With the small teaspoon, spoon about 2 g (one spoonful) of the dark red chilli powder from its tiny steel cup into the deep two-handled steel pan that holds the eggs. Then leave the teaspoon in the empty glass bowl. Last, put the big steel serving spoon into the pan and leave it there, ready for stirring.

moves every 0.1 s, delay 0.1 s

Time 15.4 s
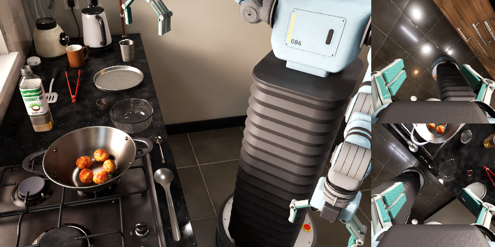C537 R471588486500600500416500554120e511528530 L579662364500600500416500554120e611611414

hold
R500500501
R498503506501499500500
R496508514502498499500
R493515523503497498500
R491521532504496497500
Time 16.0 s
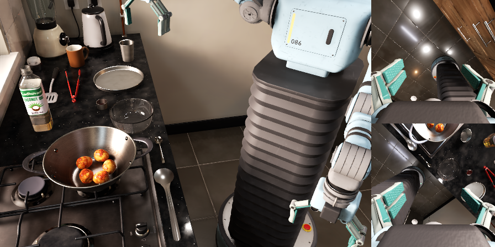C537 R470589488500600501415500553120e510529532 L579662363500600500416500554120e611611414

R490528538505494497500
R490535542505492497500
R491543543506490497500
R493551541506487497500
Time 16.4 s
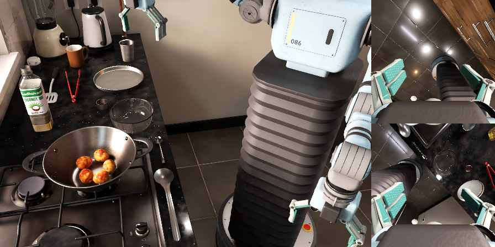C537 R466600503505600506411501546120e503538544 L579662364500600500416500554120e611611414

R496555535506485497500
R498560528505484498500
R501564518503482500500
R504565506501481502500
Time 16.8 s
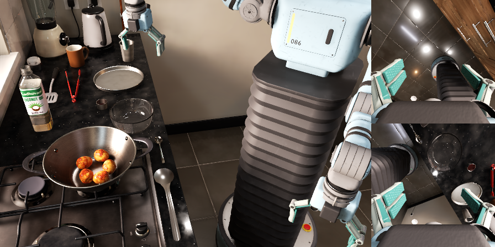C537 R463623517507599513404504527120e495561558 L579661364500600500416500554120e611611414

R507563492499480504500e498577508 Le500500500
R509559480497481506500
R511551468495483508500
R513543458493485509500
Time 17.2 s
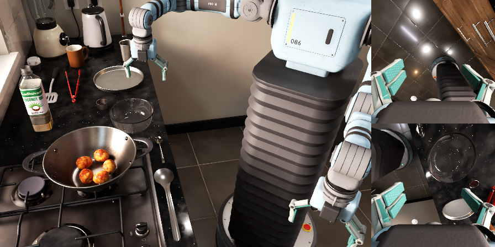C537 R465649516500599512400500500120e494592562 L579661364500600500416500554120e611611414

R514533451491487510500
R515524449490489511500
R516515450490492510500
R516507453490495509500
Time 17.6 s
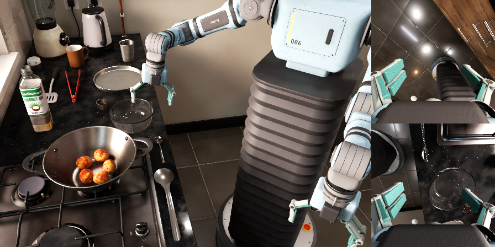C537 R471664497486599499403486481120e500621553 L579662364500600500416500554120e611611414

R515502458491497508500
R514499464492498507500
R511497472493499505500
R508497480494499504500
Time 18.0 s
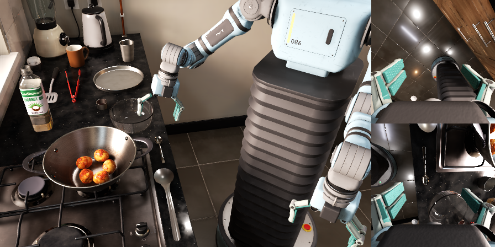C537 R477665480475596486406473479120e509636540 L579662364500600500416500554120e611611414

R505497488
R503499495
R501500498499500500500
hold
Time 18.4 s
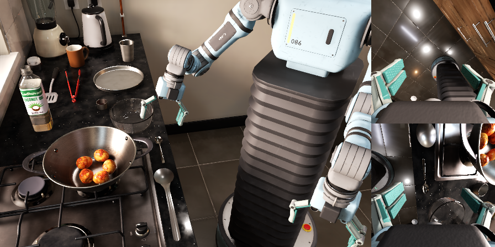C537 R480664474472594481407468480120e512640535 L579662364500600500416500554120e611611414

hold
R500507500503500498460
R499515499505500495460
R499520498507501493460
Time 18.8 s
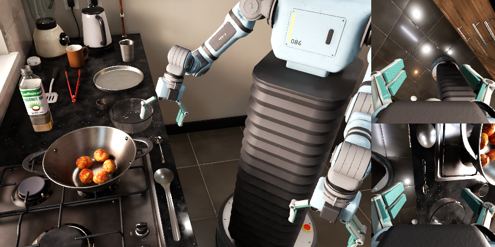C537 R480666474473595482407469479118e513641534 L579661364500600500416500554120e611611414

R498523497508501492460 L500500500
R499524497509500492460
R500524497509500492460
R500525497509501492471
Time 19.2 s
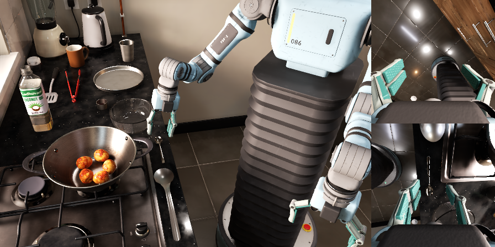C537 R479675473484598493404483477052e515643525 L579662364500600500416500554120e611611414

R500525498508501492500
R500524498507500493500
R499521498506500495500
R500518499
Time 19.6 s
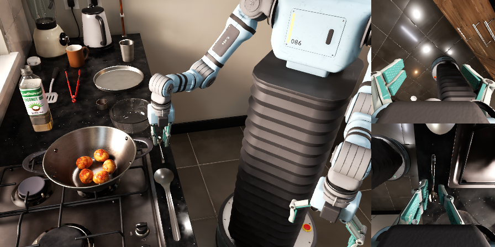C537 R479686472496600505403497477024e516642516 L579662364500600500416500554120e611611414

R500513500
R501507500
hold
R500500500
